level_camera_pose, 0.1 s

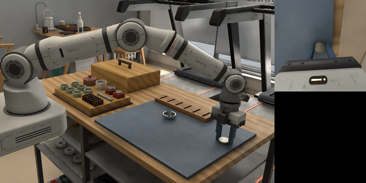R 328 528 926, -1 100 0, 66 1 -75, 40. Base. Camera 554, 1 35 94, 100 -2 0
R582632481499600500566501425040 B500500500

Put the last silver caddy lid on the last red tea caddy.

R582630481499600500566501425029
